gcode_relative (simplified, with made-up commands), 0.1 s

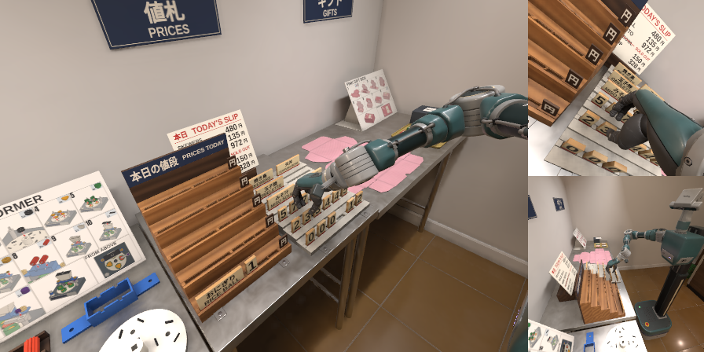R 522 -112 53, 12 1 -99, 99 1 12, 22, tips 15 29 124, 24 66 125, 6 66 125, -10 40 66, -21 39 60. Base. Camera 152 292 519, 68 -49 -54, -63 -77 -9

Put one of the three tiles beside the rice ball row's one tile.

G91 G1 X-0.4 Y-0.2 Z-0.3 A0.0 B0.0 C0.0 S21.8
